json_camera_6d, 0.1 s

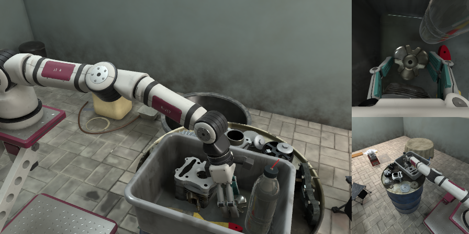R 164 244 884, 30 88 36, -32 45 -84, 83. Camera 1612, 0 -81 -59
{"arm": {"position": [0.164, 0.244, 0.884], "rotation": [0.901, -0.134, -0.413, -0.316, 0.449, -0.836], "gripper": 0.083}}

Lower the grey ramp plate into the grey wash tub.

{"arm": {"position": [0.164, 0.244, 0.884], "rotation": [0.900, -0.136, -0.413, -0.316, 0.449, -0.836], "gripper": 0.079}}
